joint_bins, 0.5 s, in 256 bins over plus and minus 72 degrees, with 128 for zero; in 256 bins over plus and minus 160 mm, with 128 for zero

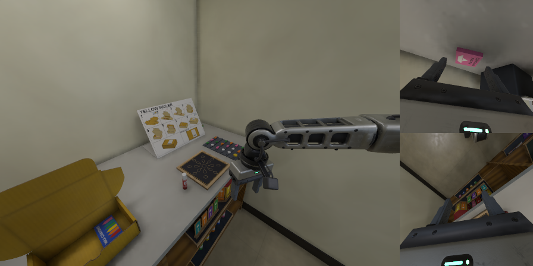R joints 109 67 -114 126 -87 81 -123, 352 -260 918, 1 0 -100, 0 100 0, 70. L joints 85 53 -120 50 73 -39 65, 579 595 815, 40 44 -80, -74 67 0, 88. Torso joints 380. Base. Camera 126 -30 1282, 84 -29 -47, -32 -95 0

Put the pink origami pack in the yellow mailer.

128 128 128 128 128 128 128 163 124 125 129 123 130 131 127 196 128 128 128 128
